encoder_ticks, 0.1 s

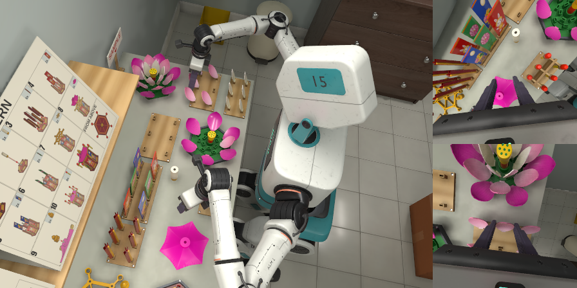R joints 100 56 -93 97 -87 91 -144, 498 -299 56, 9 1 -100, 9 -100 0, 50. L joints 134 69 -104 134 -73 93 25, 346 260 148, 24 0 -97, -63 -76 -16, 46. Torso joints 212. Base. Camera 286 651 1265, 3 -49 -87, -96 -27 12
3181,2680,995,3154,1060,3079,413,50,3573,2829,867,3576,1223,3103,2327,46,212,0,0,2048

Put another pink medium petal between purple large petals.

3183,2677,995,3154,1061,3080,415,40,3573,2829,867,3576,1223,3103,2327,46,212,0,0,2048
